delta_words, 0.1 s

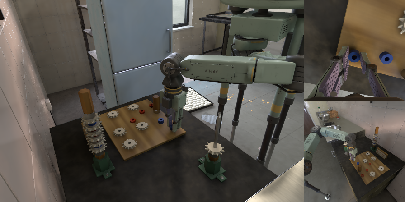R 58 488 633, 0 100 0, -73 0 68, 23. Base. Camera 525, -3 51 86, 100 5 0

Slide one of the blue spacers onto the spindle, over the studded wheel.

R right 1 up 22 near 2 tipaway 0 close 5 B500500500
